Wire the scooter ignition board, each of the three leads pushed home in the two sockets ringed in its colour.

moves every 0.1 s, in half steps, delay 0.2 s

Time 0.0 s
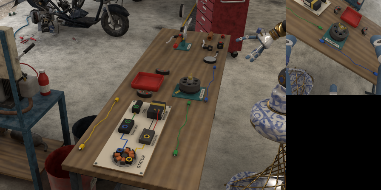C531 R644680671423564507517511598142t500418647i571541647m429541647e695608591

hold
R490500498t500506500i495497500m505497500
R478500496t500512500i490494500m510494500
R477500494t500511500i490494500m510494500
R487500498t500509499i491495499m509495499
Rt500506500i491495500m509495500
Rt500505500i490495500m510495500
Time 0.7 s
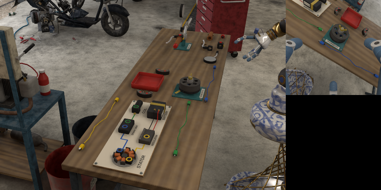C531 R640680670423564507517511598123t500430647i560535647m440535647e695609591

Rt500506500i490494500m510494500
Rt500507500i490494500m510494500 B502503497
Rt500508500i490494500m510494500 B507510490
Rt500508500i490494500m510494500 B514520480
Rt500508500i490494500m510494500 B521530470
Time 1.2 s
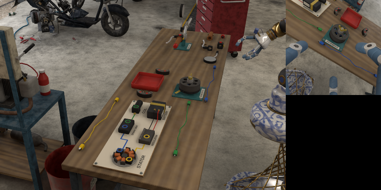C531 R640680670423564507518511598094t500440647i546526647m454526647e695608591

Rt500508500i490494500m510494500 B528539462
Rt500508500i489494500m511494500 B533545455
Rt500511500i489494500m511494500 B537550450
Rt500512500i495497500m505497500 B540553446
Rt500512500i496497500m504497500 B542555444
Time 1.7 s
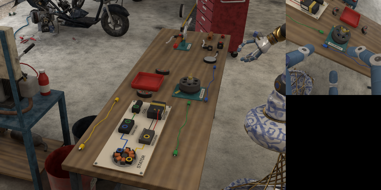C531 R636680657425564517530511595062t500453647i530518647m470518647e682608574

Rt500512500m502499500 B541554445
Rt500505498i490495497m510495497 B538551449
Rt500518493i476486488m524486488 B534546454
Rt500503499i498499499m502499499 B529540460
Rt500511497i492495496m508495496 B523532468
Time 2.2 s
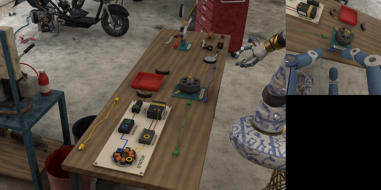C531 R627680639429564531548511587036t500470646i520512645m480512645e656609549

Rt500494504i514508506m486508506 B516523477
B509513488
Rt500493503
hold
hold
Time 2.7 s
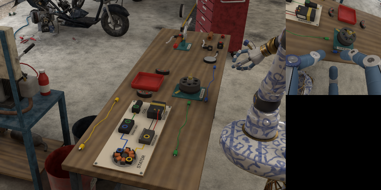C531 R621680632432564537555511583036t500473646i522513646m478513646e640609538

hold
hold
hold
R501500506498498499500
R500500513495496496500
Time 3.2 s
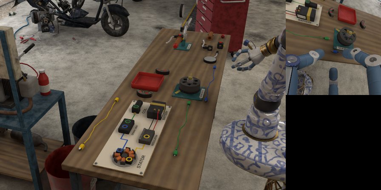C531 R621680632432564537555511583040t500472647i524514647m476514647e640609538

R498502522489492494500
R498504529485490493500
R497508539482486491500
R494512549480482489500
R489518555477480487500
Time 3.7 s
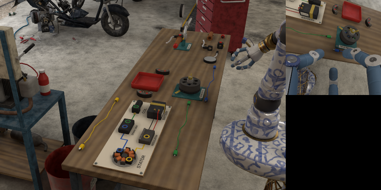C531 R621681637433569527551515585041t500472647i524514647m476514647e640606546

R484526559474478485500
R479534562472478483500
R472544567470476484500
R468554569468476482500
R464564566469476481500e482550639
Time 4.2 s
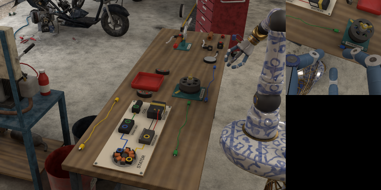C531 R618688651441581497537530588041t500472647i524514647m476514647e640605575

R460572560471476482500e481562633
R458578553472476483500e478574625
R457582548474478482500e472582613
R457586538475482483500e469588600
R461586530478484485500e470588586
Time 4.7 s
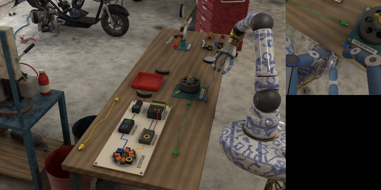C531 R609706665459583462523550583041t500472647i524514647m476514647e635620611

R464582523481486485500e471588572
R469574516484488488500e474582556
R474566510486492489500e477572543
R479554507489494491500e482560532
R485542503493494492500e487546523
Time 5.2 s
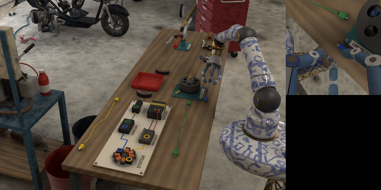C531 R600727672476578442520563575041t500472647i524514647m476514647e627643633

R489528501497496495500
R493516499
Ri506506502
R494508498i508509503
Ri509511503
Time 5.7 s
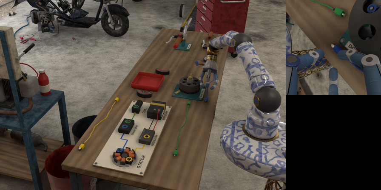C531 R598734672481576438521565573035t500472647i519507645m476514647e624653638

Ri511512503
Ri512514503
Ri513515503
Ri514516503
Ri515517503
Ri516517503
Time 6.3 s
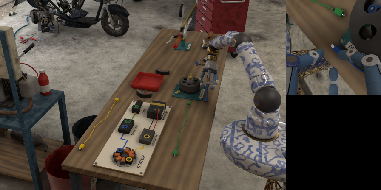C531 R598734672481576438520564574036t500472647i519508645m476514647e624652638

Ri516517503
Ri517517503
Ri518516503
hold
Ri519514502
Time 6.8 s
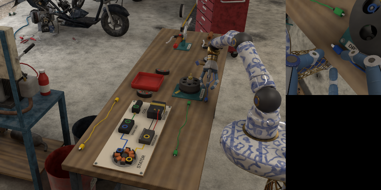C531 R599734672481577439520564574038t500472647i520513646m476514647e625652638

Ri520513502
hold
Ri520512502
Ri521511502
hold
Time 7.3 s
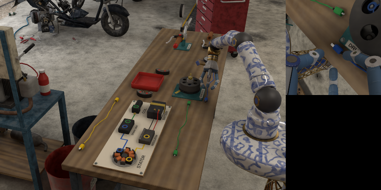C531 R599734672480577439521564574040t500472647i521517647m476514647e625652638

hold
Ri520508501
hold
Ri519505501
R484506498496494499500i519503501
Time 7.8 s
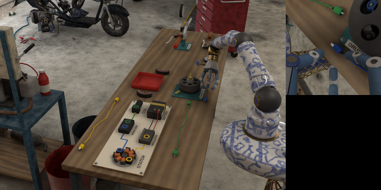C531 R599734672480577439522564573043t500472647i523521647m476514647e625652638

Ri519500500
R484504498i519499500
Ri519498500
Ri519497501
Ri519496501
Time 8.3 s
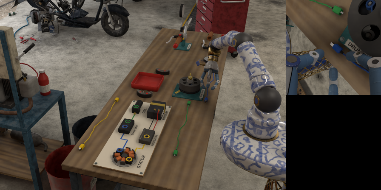C531 R600734673480576439523565573043t500472647i523523647m476514647e625653638

Ri519495501
Ri519495501
Ri519494501
R482504496499492502500t500504500i507493501m504498500
R482508491498492506500t500505500i500494500m505497500
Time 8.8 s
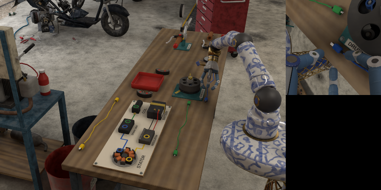C531 R600735673480576438523565572042t500472647i524519647m476514647e625653638

R484514485498492509500t500505500i498496500
R488526480499492514500t500506498i496496498m508495497
R491538475499494517500t500517493i485490492m520488489
R491544473498496519500t500500501i506503502m500500501
R490550471498496516500t500495502i511508505m494504503
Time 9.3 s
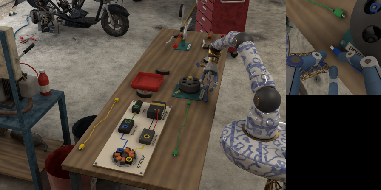C531 R598737670476575438518566573024t500478646i513508644m481511646e626652638

R495536481498496512500i517509507m490506505
R496526486499496507500t500497501i515507505
R495520493i511505503m496504502
R494514495m494508504
Rm497505502
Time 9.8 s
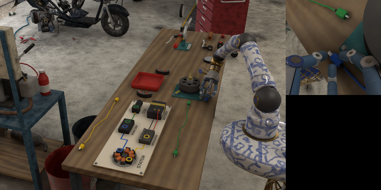C531 R597746665467571438507567573023t500478646i519511647m485504643e630653639

Rm499501500
R496504499i505506501
Ri504506501
R496504499498500499500m500501501
R497504500i503507501
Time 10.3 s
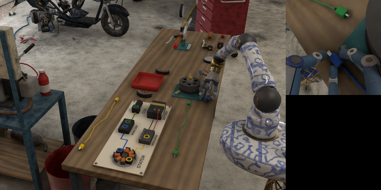C531 R597747664466571438507567574029t500478647i521509647m481510646e630653640

R500504503498502499500
R503504502500504497500i502507501
R503504502500504497500i502508501
Ri501509501m498503501
Ri500509501
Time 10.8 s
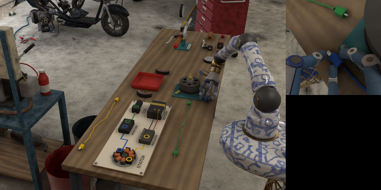C531 R597747665465571439509568573028t500478647i522509647m483509646e631653640

Ri499509501m497503501
Ri498510502m497504502
Rt500504500i496504501m502500501
R502506501t500505500i494501501m503499501
R502508501t500505500i493500500m505498500
R502510501t500505500i493501500
R500508500i493501500
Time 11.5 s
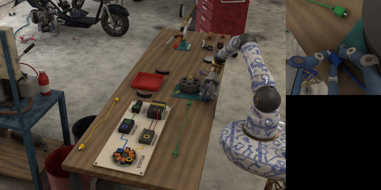C531 R598748665465571439509568573022t500482647i521506647m485508647e631654640

R500508500t500502499i495503499m504500499
R500508497t500505497i490501496m508498496
Rt500509495i485499493m513496493
R500506497t500509495i484498493m514496493
Rt500507496
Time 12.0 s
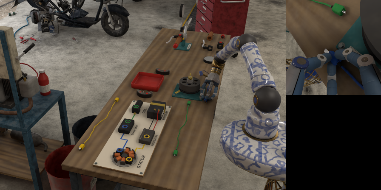C531 R598749665465571439509568573012t500488645i516502645m487503645e631655640

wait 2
R500502500
R500496500
R500488497
R500480497t500504498m515496492
R500474500t500501500m516495491
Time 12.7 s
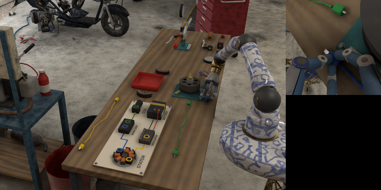C531 R598749665465571438510568573009t500491643i515502645m487503645e631655640

R502472501i485499493
R500476500
R500484500i484499493m517495491
hold
Rm517496491
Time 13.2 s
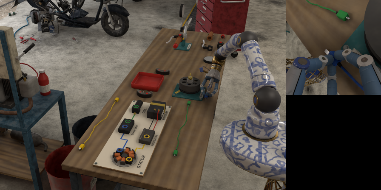C531 R598743665465571439510567573008t500492643i515502645m487504645e631651638

Ri484500493
R498498499t500504498i479497490m522493487
R498488496503496502500t500510494i472493482m529488479
R496474492506492505500t500510494i471493481m530488478
R494456482511488506500i472494482
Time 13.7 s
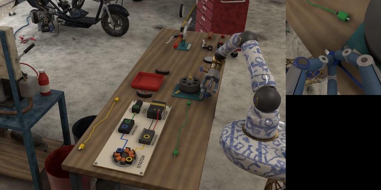C531 R598742665465571439509568573008t500493643i515501644m488504645e631650638

R488446467515482510500t500507496i472494482m530488477
R480438448521474512500i471494482
R476438430524468514500
R471448411526466515500
R468460396526462515500t500506497i470495481m531488476
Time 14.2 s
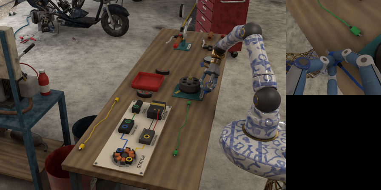C531 R594730657469577444492556582006t500494641i514501644m488504645e631637629

R465476386526460515500
R463486382523460516500
R463494379523460516500i470496481m531489476
R463496379522460515500t500505498i470496482m530489477
R463496376522460515500i471497482m530490478
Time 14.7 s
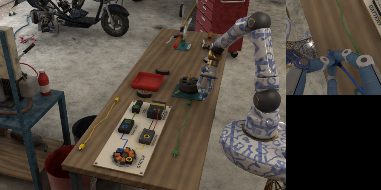C531 R585722629474585454456533584006t500494642i514501644m488504645e630617606

R464496377519460515500t500504499i471497483m529490479
R465496380517460514500t500502499i472498484m528491480
R463494382516460515500t499501500i474499486m527491481
R463494379516460515500t499499500i476498487m527493482
R465494380513462516500t499498501i476499488m526493483
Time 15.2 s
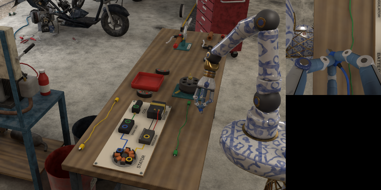C531 R576722598479590462426511566006t500495642i514503644m487504645e629608583

R465494380510462516500t499498501i477499488m526494483
R462496381510464516500t499499501i476499487m527493482
R459498381509466517500t499500500m528493481
R454500384508468519500t499500500
R443500391508470519500t499500500
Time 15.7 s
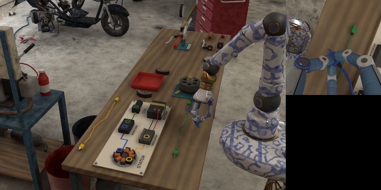C531 R566721567479592467408493538007t500493643i514503644m487504645e631605566

R431500400508472519500t499500500i475498486m529493480
R417500414507476521500e443510552
R405500430505482522500t499500500i474498485m530493479
R390500449505486522500i474497485
R382502465507490523500t499501500i473497484m531492478
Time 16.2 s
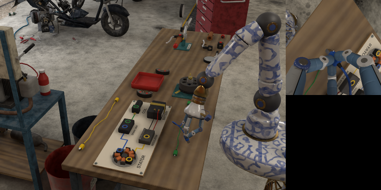C531 R549722542472591469404475512007t500493642i514502644m487504645e625606568

R376502486510498523500t499501500m531492477
R375500500511504524500t499501500
R374500510514512524500t499500500
R377504517518520522500t499500500i473498485m531493478
R381506518519528520500t499500500i474498485m530493478
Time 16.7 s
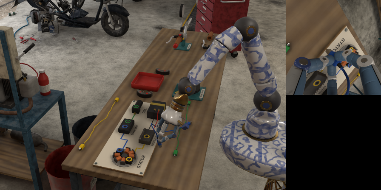C531 R519723538457587476410457505007t500493643i514502644m487504645e605612571

R387508518521532519500t499500500
R396512515520536516500t499500501i473498485m531493478
R411516509520534513500t499500500i472497484m531492477
R428518504518530509500t499501500i472497483m532492476
R448520502515524507500t499500500m531492477
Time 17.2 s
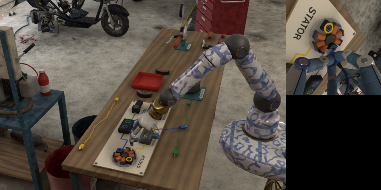C531 R491725542443582503419443517007t500493643i514502644m487504645e591621547

R466520501509516505500t499500500i473498484m531493478
R478516498505508504500t499500500
R487512500t499500500
R493508499t499500500i472498483m531492477
Rt499501500i471497483m532492476
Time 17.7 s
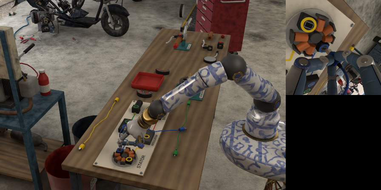C531 R481730542441579518424439523007t500493643i514502644m487504645e585633529

Rt499501500i471497482
Rt499501500i470497482m533491475
Rt499501500
R502502501t499500500i471498483m532492476
R500502503502500501500t499500500
R501504506t499500501i472498484m531492478
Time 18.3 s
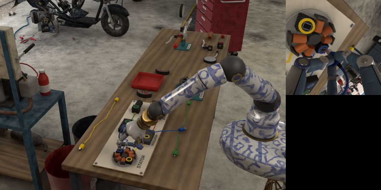C531 R480730542441579519425438523007t500493643i514502644m487504645e584634528

R501508508502498504500t499500501
R500510513502496504500t499500500i471498483m532492477
R500512513502496504500t499500500i472499484m530493478
R500512513502498504500t499499500i473500485m529493480
R501508508502498504500t499499501i474500486
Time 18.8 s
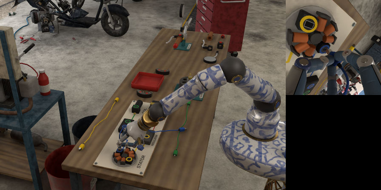C531 R480732544439577519426436521007t500493643i514502644m487504645e584635527

R501506506t499499501
R502506504t499500500i472499484m531492478
R500508503t499500500
R500508500t499500500m530493478
R499508502t499500500
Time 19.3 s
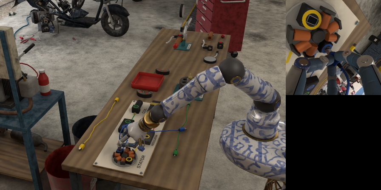C531 R480734546437576519427434519007t500493643i514502644m487504645e583636527

R500508500t499500500m531492477
R500508500t499500500i471498483m532492477
R500512500t499500500i470498482m532492476
R500514500t499501500i470497481m533491475
Rt499501500
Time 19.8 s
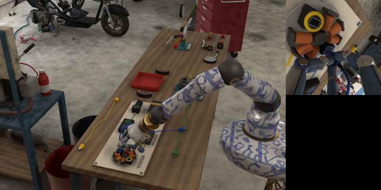C531 R480736546437575519427434519007t500493643i514502644m487504645e583637526

R502506501501500498500t499501500i469497481m534491474
Rt499500500
Rt499500501m533491475
Rt499500500i477498488m524492484
R500502500i493499497m508498496
R499498502500500497500t500499500i501500500m500501500
R496492502497500490500t500498500i501501500m500501500
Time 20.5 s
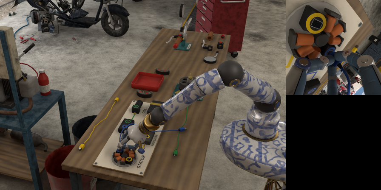C531 R480737546437575519427434519006t500494643i514502644m487504645e582638526

R494488501494500482500t500498500i501501500m499501500
R490482503491500470500t500497500i501501499m499501499
R489480504488498457500t500497500i501502499m498501499
R486478504485498448500
R488478503484498446500i500501500m499501500
